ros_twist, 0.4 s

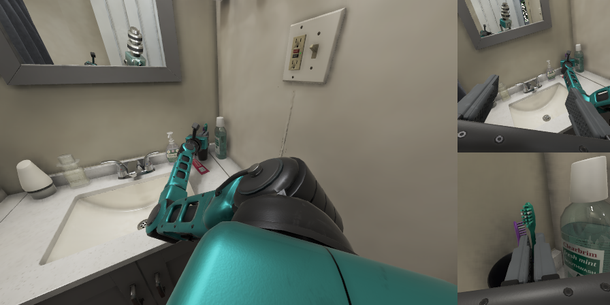R 419 -758 960, 9 -100 0, -100 -9 1, 9. L 333 11 1209, 41 -91 -7, -84 -35 -41, 94. Camera 69 -87 1244, 28 -84 -46, -95 -31 0

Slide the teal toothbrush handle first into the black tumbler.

right_twist: {linear: {x: 0.000, y: 0.000, z: 0.000}, angular: {x: 0.00, y: 0.00, z: -0.02}}
right_gripper: {position: 0.024}
left_twist: {linear: {x: 0.000, y: 0.000, z: 0.000}, angular: {x: 0.00, y: 0.00, z: 0.00}}
left_gripper: {position: 0.094}
